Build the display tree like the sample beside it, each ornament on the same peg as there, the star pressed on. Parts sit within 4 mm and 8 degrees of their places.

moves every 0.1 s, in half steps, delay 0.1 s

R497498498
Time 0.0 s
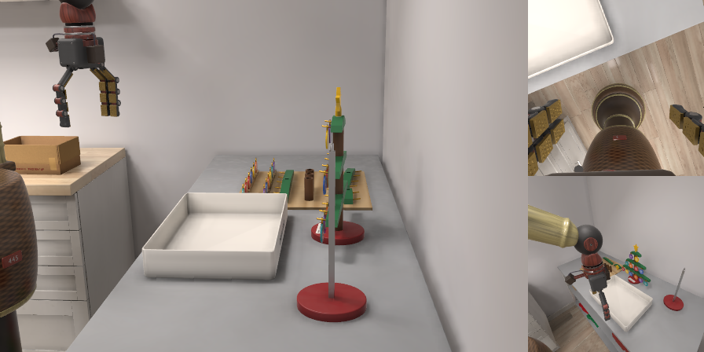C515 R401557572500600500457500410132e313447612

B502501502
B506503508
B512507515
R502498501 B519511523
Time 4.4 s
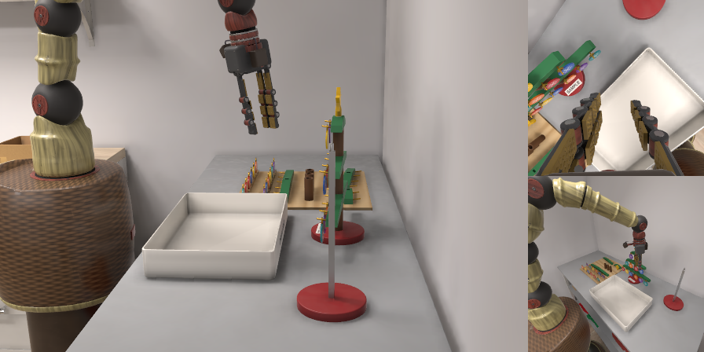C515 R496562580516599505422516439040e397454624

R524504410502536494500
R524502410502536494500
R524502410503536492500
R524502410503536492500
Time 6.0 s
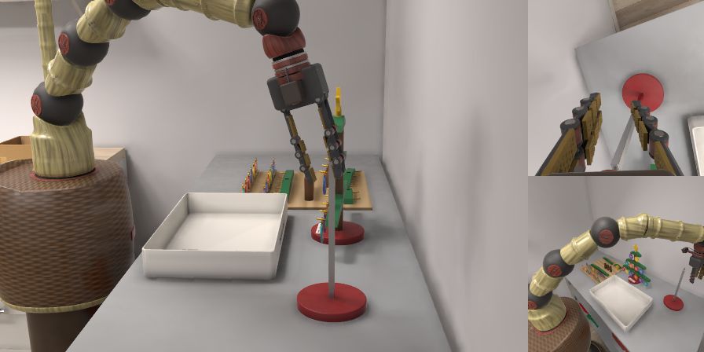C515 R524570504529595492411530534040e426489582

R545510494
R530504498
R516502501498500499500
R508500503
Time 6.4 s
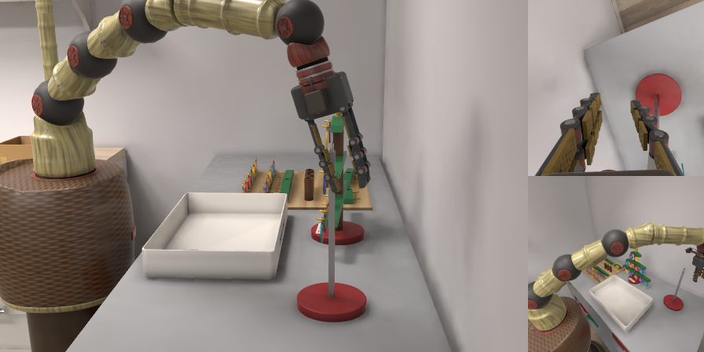C515 R533573501529595490412530536040e433501578

hold
hold
hold
hold
hold
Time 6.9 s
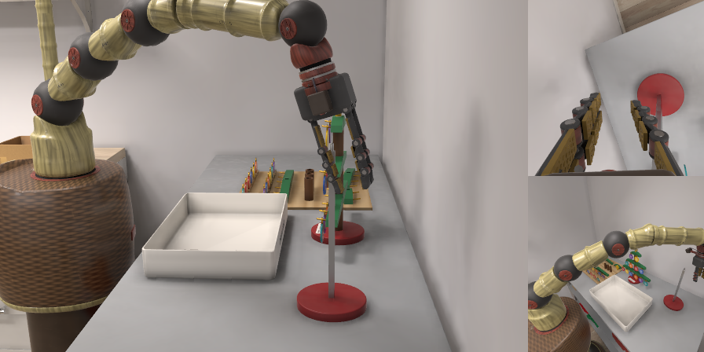C515 R534574502529595490412531536040e434503578

R495494504
R494492506
hold
hold
R495496504
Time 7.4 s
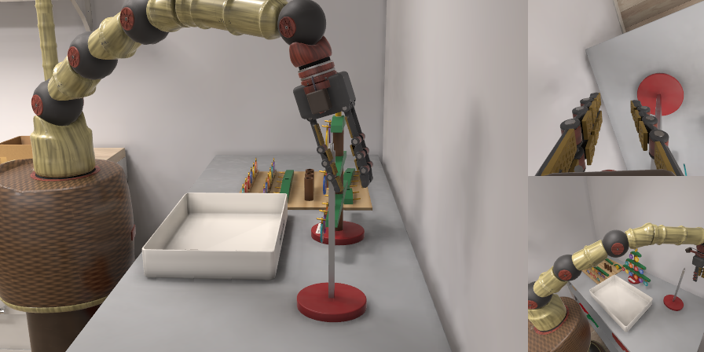C515 R534573502529595490412531536040e434502578

hold
hold
R488494504
R475492505
R455488506
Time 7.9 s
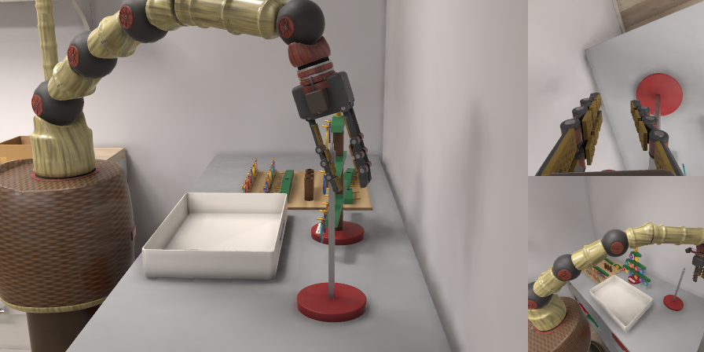C515 R533573502529595490412531536040e433501578

R435482507
R413478507
R398476509
R394478518
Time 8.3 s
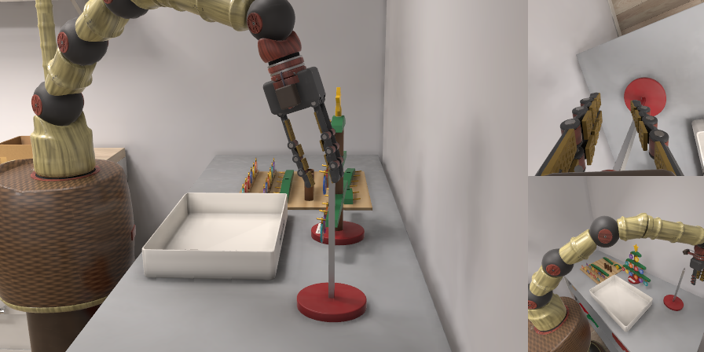C515 R519570503530595490412531536040e424488582

R398482530501500503500
R417490553497498505500
R441498571496498507500
R471506591496498507500
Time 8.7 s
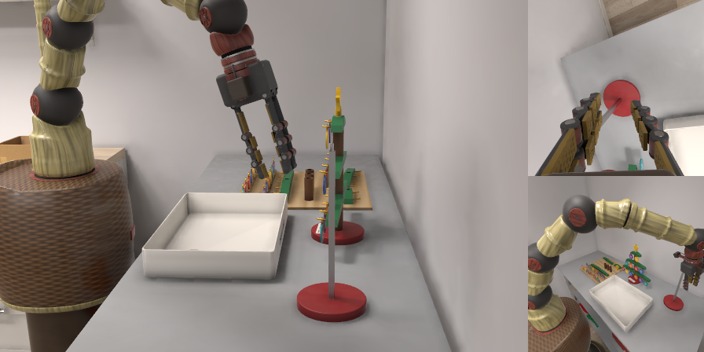C515 R499568510529595488412531535040e410473590

R493514604494498508500
R509518609494496508500
R516518609494496508500
R519518609494496508500
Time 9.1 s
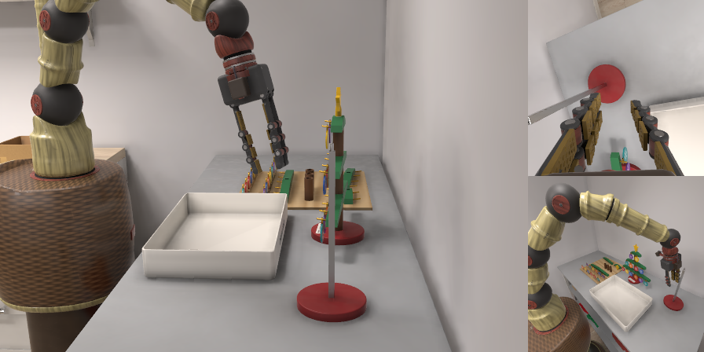C515 R499572532524596484409528532040e406465603

R519520609494498508500
R517520608494498506500
R517518608494496506500
R519518609494496506500
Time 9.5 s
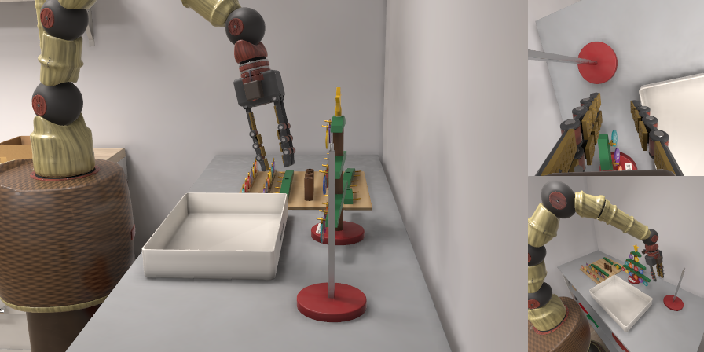C515 R503577554520596480408525529040e408462614

R519520609494498508500
R520520607494498508500
R517520608496496507500
R517520608494496506500
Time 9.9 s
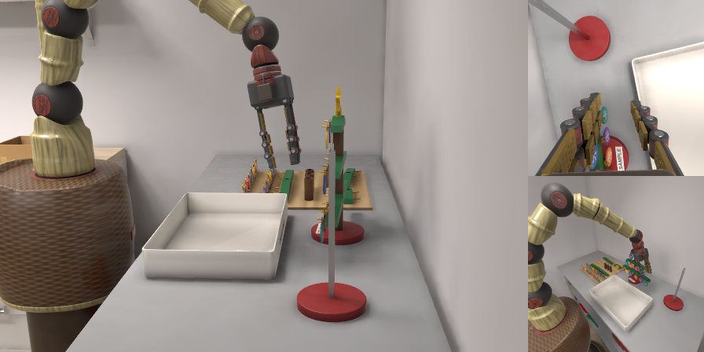C515 R507582577514596475406521526040e411462624

R517518608494496506500
R519520609494498506500
R520520607494498506500
R520520607496496507500
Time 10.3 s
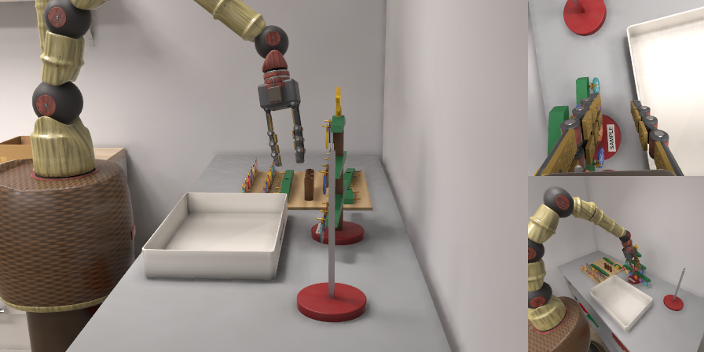C515 R511586600511595470404518523040e415463633

R518518606496496507500
R518520606494496506500
R518520606494498506500
R518520606496498507500
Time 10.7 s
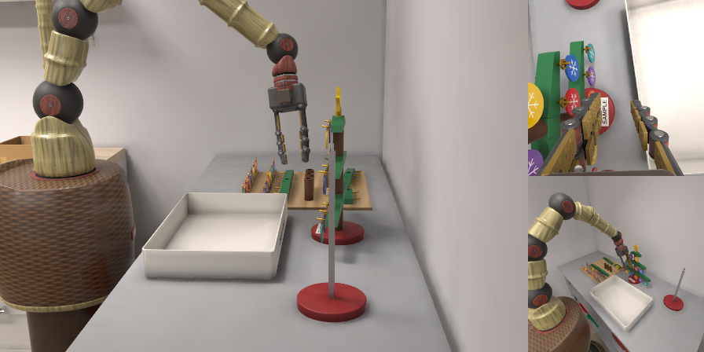C515 R516591622507594466403515519040e421467643

R518520606496496507500
R519520604494496506500
R518520603494498506500
R518520603496498507500
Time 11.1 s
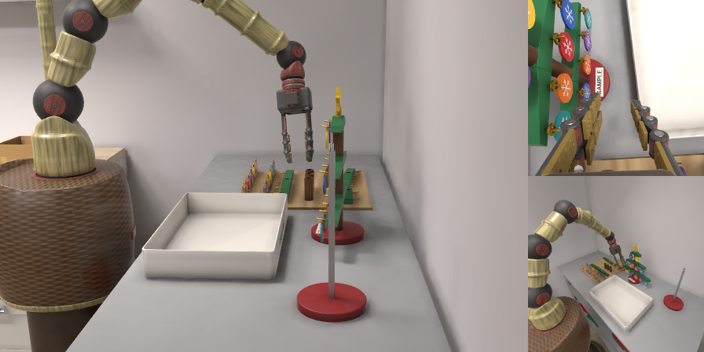C515 R520596645503592461402510517040e429474654

R518522603496496507500
R518520603494496506500
R519520604494496506500
R519520604494498506500
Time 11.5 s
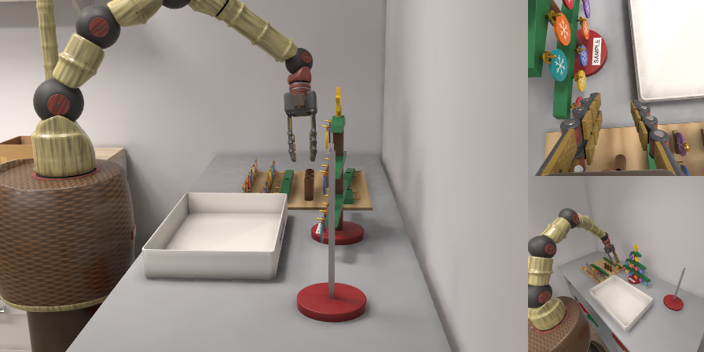C515 R524601668500590457401506514040e437483667

R518522603496498507500
R518520603496496507500
R517522600495496504500
R517524600496498502500
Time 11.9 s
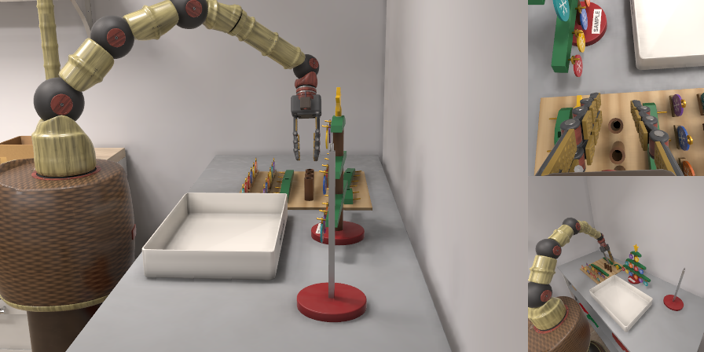C515 R529606690496588452401502512040e444497681

R517526598498498503500
R515526589
R512524575
R511518560
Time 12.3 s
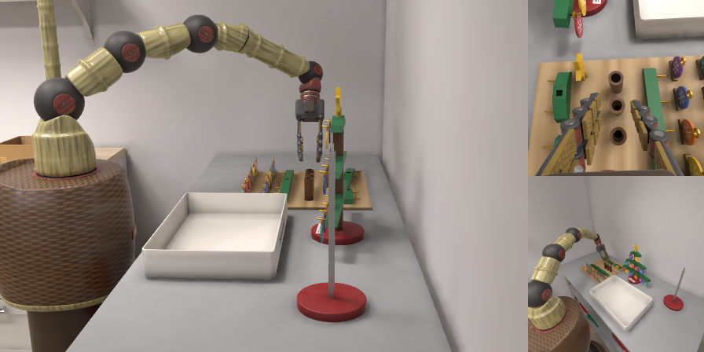C515 R533612711494587450401500511040e449514694

R506514545500500500500
R503510528
R501506517
hold
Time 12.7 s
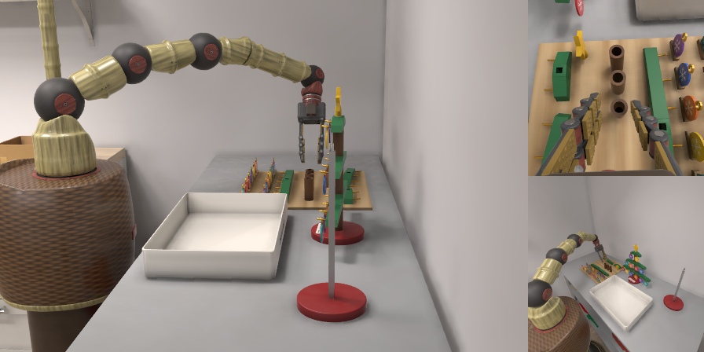C515 R535616720494586450401499511040e451527700

hold
hold
hold
hold
R497496493
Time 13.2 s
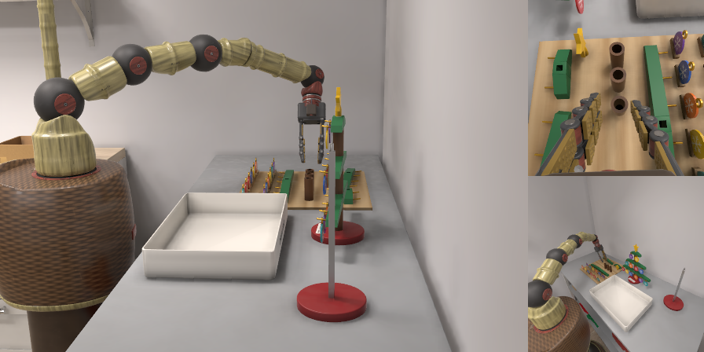C515 R535616721494587450401500511040e451528701

R497496491
hold
hold
hold
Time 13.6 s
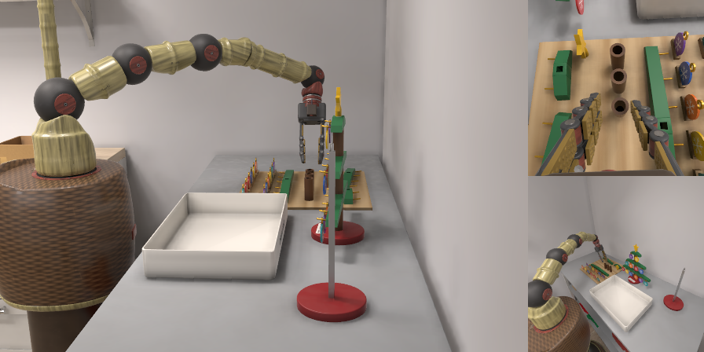C515 R535616720494587450401500511040e451528700

R493504496
R490514493
R488530489
R487540487
R489548483
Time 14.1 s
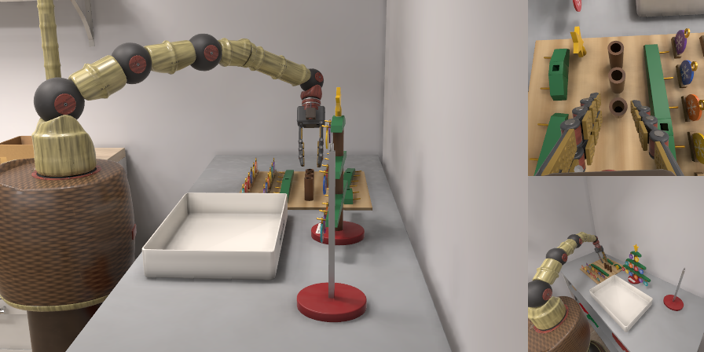C515 R534619719494587450401500511040e451528700

R494548484501500498500
R496542485
R496530488
R497518493
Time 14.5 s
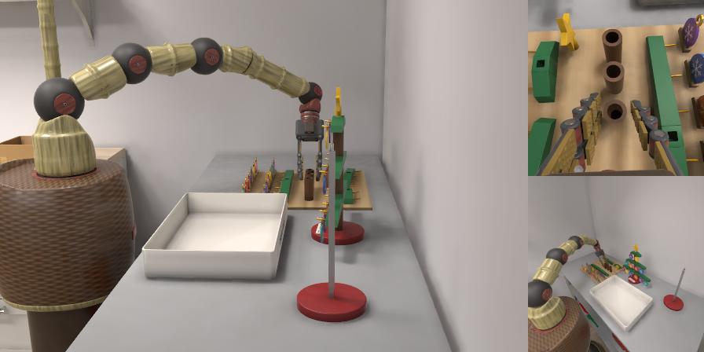C515 R533630717494587450401500511040e452531699

R496512495
R496504495
hold
hold
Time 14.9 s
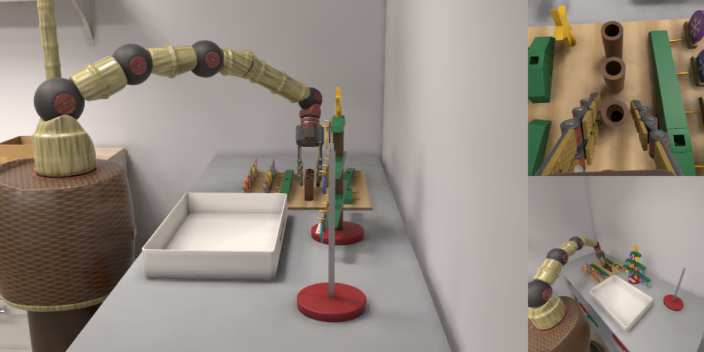C515 R533634716494587450401500511040e452532699

R497496498500500500481
hold
hold
hold
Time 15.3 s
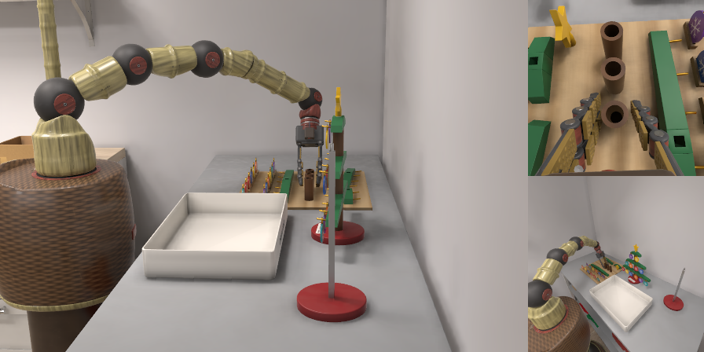C515 R533634716494587450401500511040e452532699

hold
hold
hold
hold
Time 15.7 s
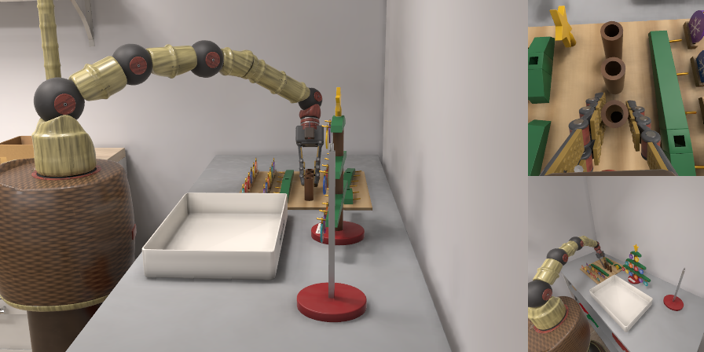C515 R533634716494587450401500511027e452532699

R498496496500500500493
R498496496500500500504
hold
R497496498
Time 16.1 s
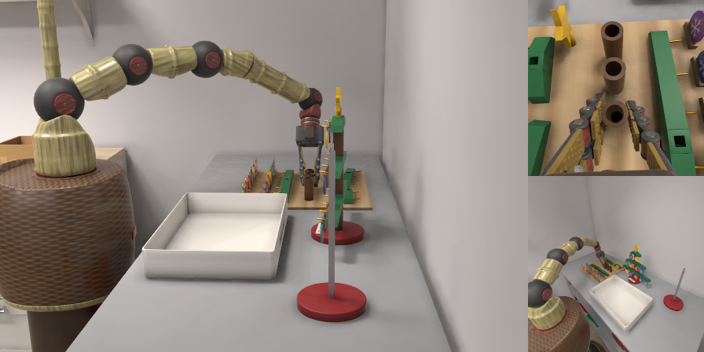C515 R533634716494587450401500511027e453533699

hold
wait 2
R497486498
R497474498
R497456498
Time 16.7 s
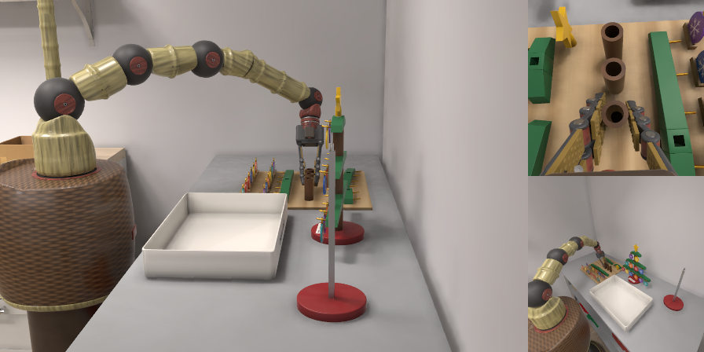C515 R533633716494586450401500511027e452532699

R495440497
R496418495
R496404495
R494392487
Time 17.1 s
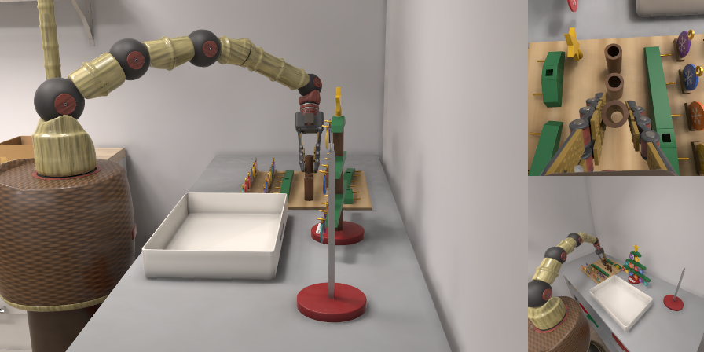C515 R533619716495587450401500511027e451525698

R491390474
R486396452
R479410431
R473432410
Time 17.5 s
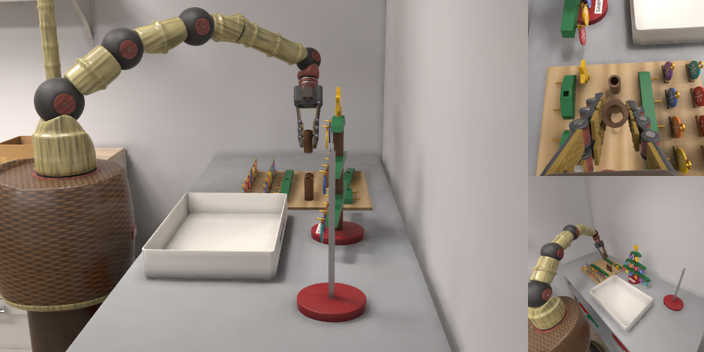C515 R531598709495587451401500511027e447509694

R472448397500500500500
R470462393
R470464393
R471466392
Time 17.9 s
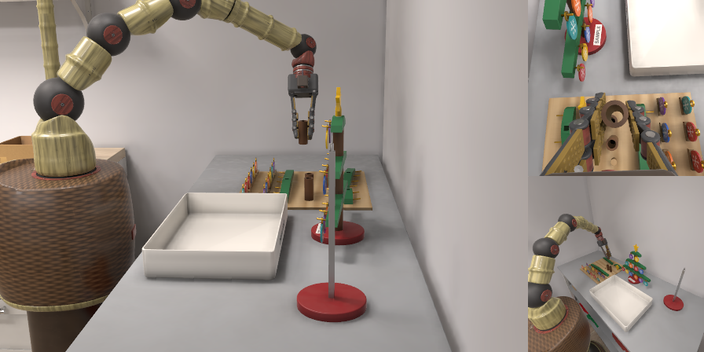C515 R525588688495587451401501511027e440491682

R471466392
R471466392
R472466390
R477466391
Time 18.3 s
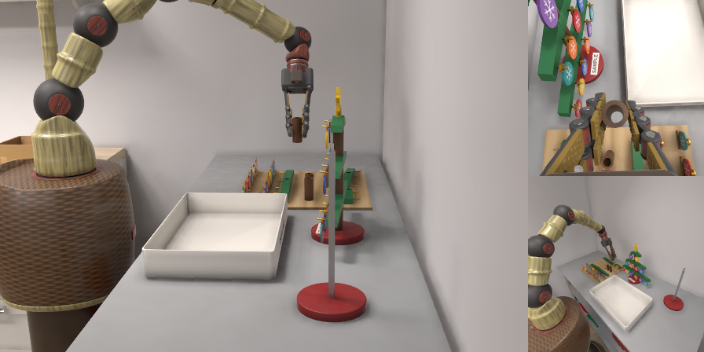C515 R520582665495587451401501511027e433479669

R480466390
R484466391498500499500
R488466389
R489466387
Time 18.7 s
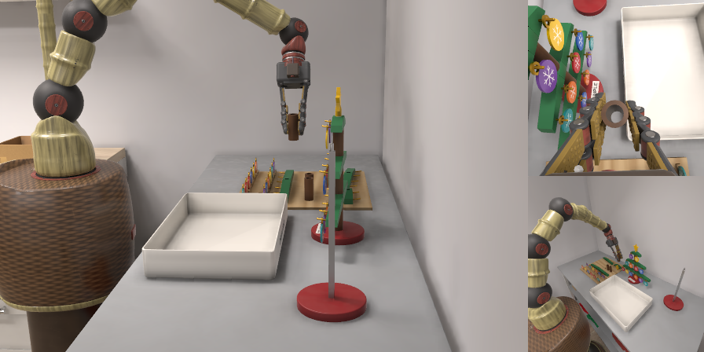C515 R516576642495587451401501511027e426471658

R491466388
R495466389
R499466389
R502466389
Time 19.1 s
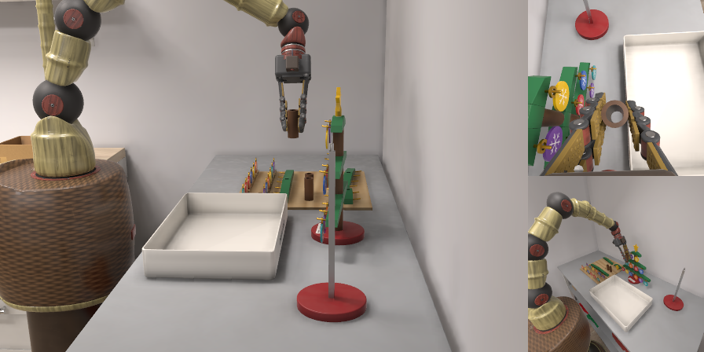C515 R515569619495587451401501511027e422466648

R505466388
R509464389
R511466390
R514468392
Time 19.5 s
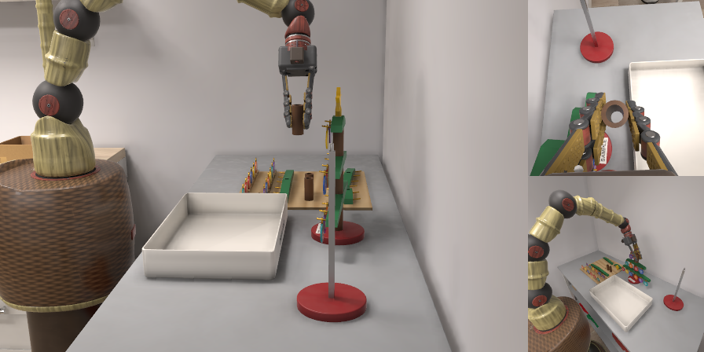C515 R517562596495587451401501511027e421465639

R516468393
R519466392
R517468391
R517468391
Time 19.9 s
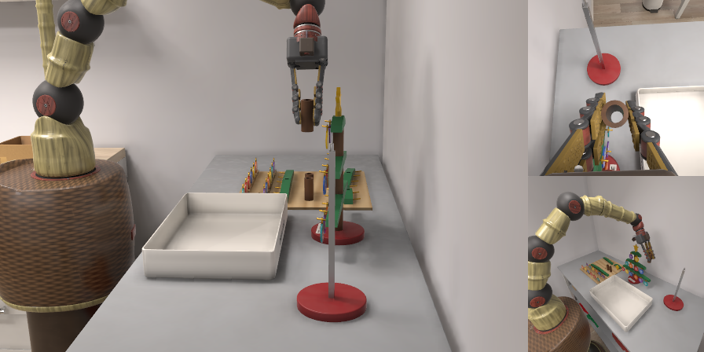C515 R521556573495587451401501511027e424468630

R516468393
R516470393
R513474394
R510480391
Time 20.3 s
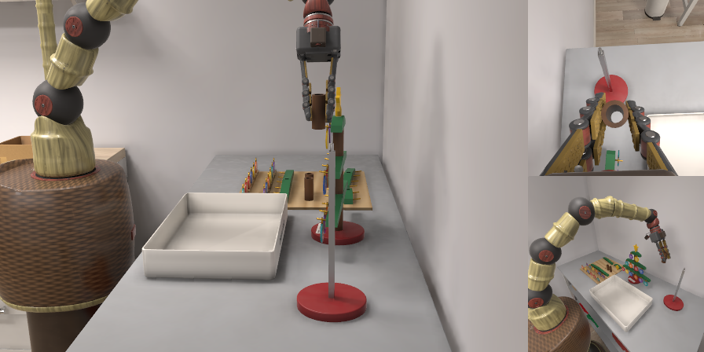C515 R525551549495587451401501511027e429473619

R507486392
R503492401
R500498413
R498500431
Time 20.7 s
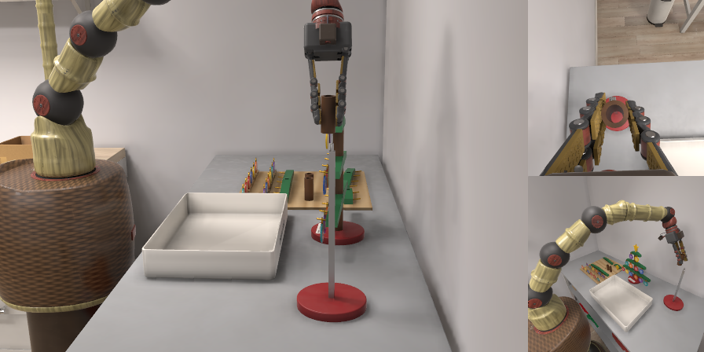C515 R527549527495587451401501511027e435481608

R497500447
R497498469
R495498482
R497496493
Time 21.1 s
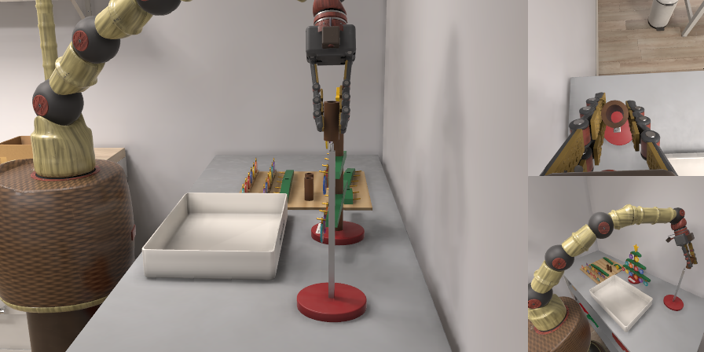C515 R527550516496587451401501511027e437487601

hold
hold
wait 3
R497494505
R496494509
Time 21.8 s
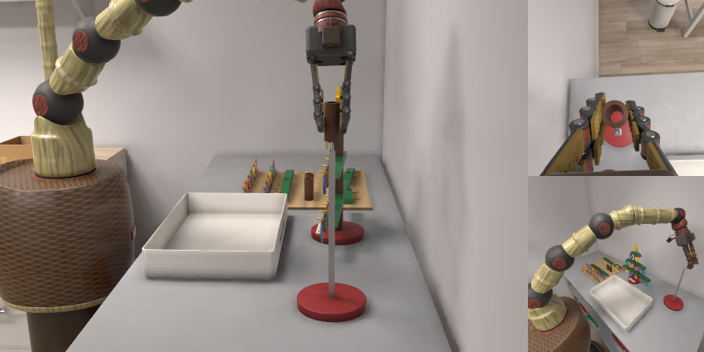C515 R528550515496587451401501511027e437488600

hold
hold
R496496502501500498500
hold
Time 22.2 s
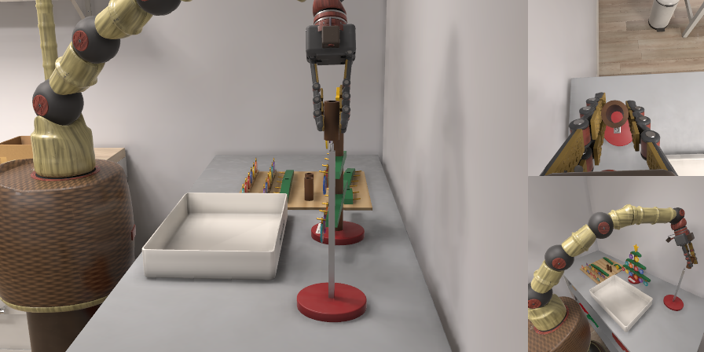C515 R528550516496587451401501511027e437487601

R496496502
R498498511
R499500519
R499504526
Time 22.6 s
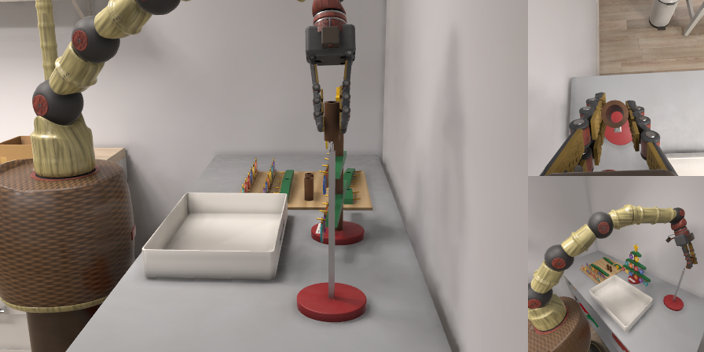C515 R528550517496587451401502511027e437487601

R499508526
R498514518
R497518508
R497514501
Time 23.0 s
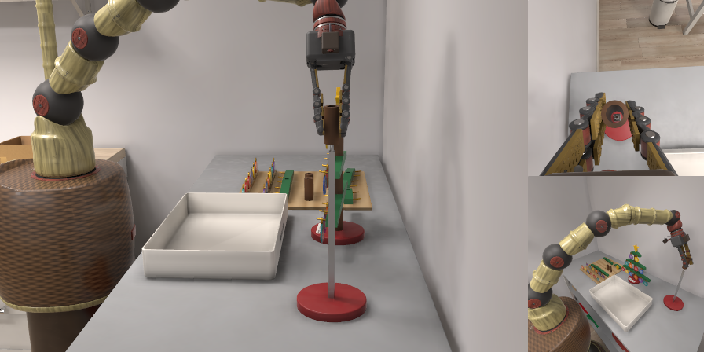C515 R528553521496587451401502511027e437486603

R497510501
R496506502
R495506504
R497504505
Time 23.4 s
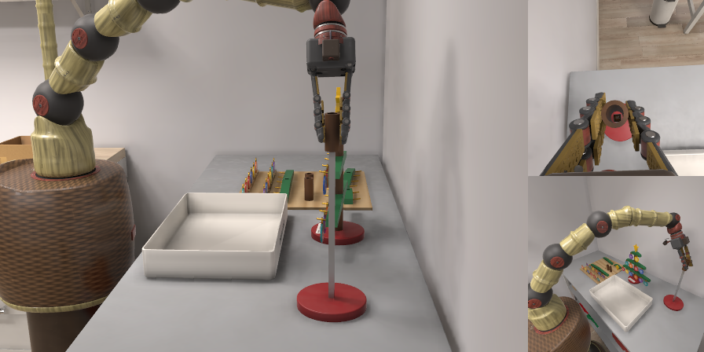C515 R528556521496587451401502511027e437486603

R498504503
Re511504498
R496498502
hold
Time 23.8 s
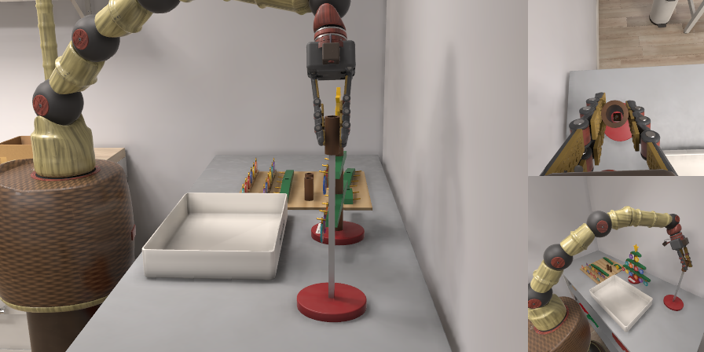C515 R528558521496587451401502511027e437486603

hold
hold
hold
R496504502
R496516502
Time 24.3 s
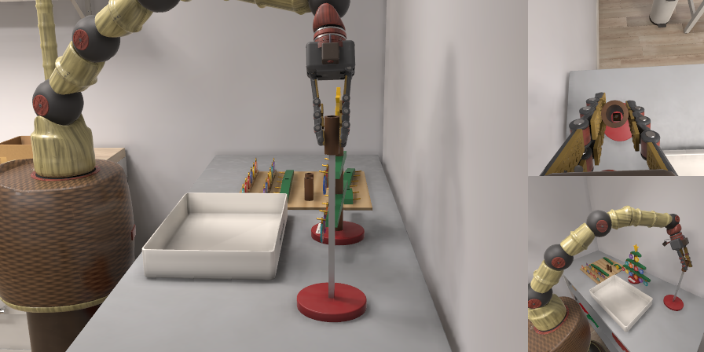C515 R528558521496587451401502511027e437485603

R497534501
R499552502
R498572503
R498582503498500499500
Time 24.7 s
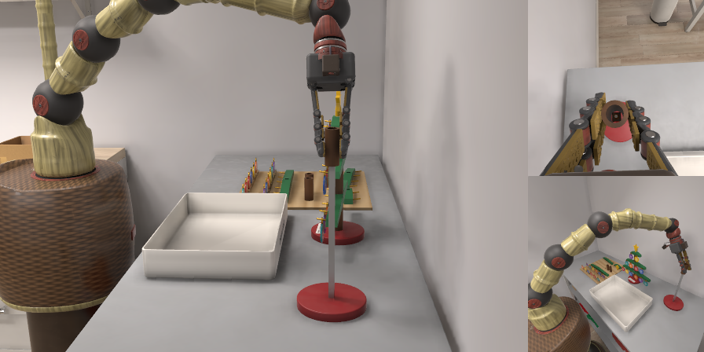C515 R528565521496587451401502511027e438487603

R498584503
R498586503
R498586503
R498588503
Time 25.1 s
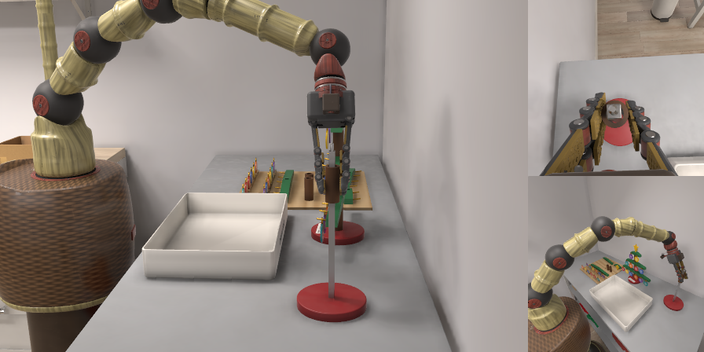C515 R528584521496587450401502511027e441492601

R499588502
R499588502
R499586502
R499586502
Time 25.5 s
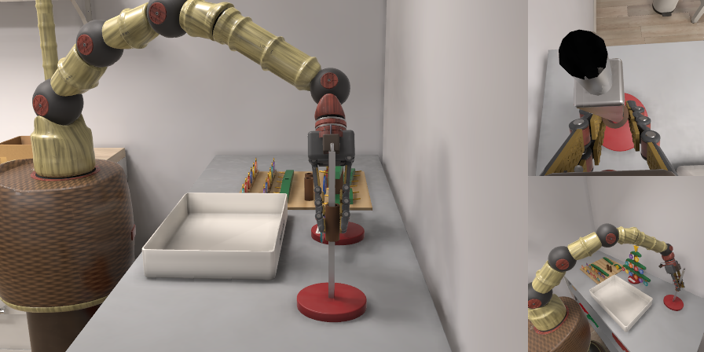C515 R528603521496587451401502511027e444501599

R499582502
R501576503
R501562503
R499548504
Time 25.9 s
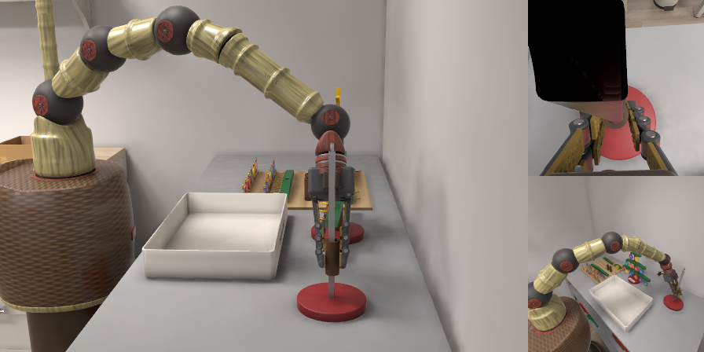C515 R528621521496587451401502512027e448510597

R501530503
R501522503
R501514503
R502508504
